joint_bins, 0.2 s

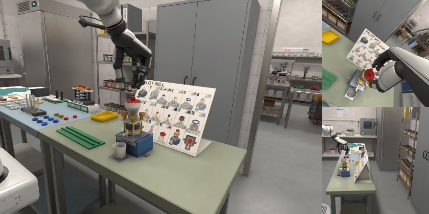R joints 28 -16 117 8 55 -54, 507 -140 277, 1 0 -100, 100 1 1, 48, tips 22 32 177, 34 101 178, 9 101 178, -14 57 92, -31 57 81. Torso joints 514. Base. Camera 3 -631 371, 80 55 -25, 57 -82 5

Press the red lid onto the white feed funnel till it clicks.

131 114 128 120 146 126 131 128 124 128 128 132 128 128 133 128 128 128 129 128 128 129 128 128 128 128
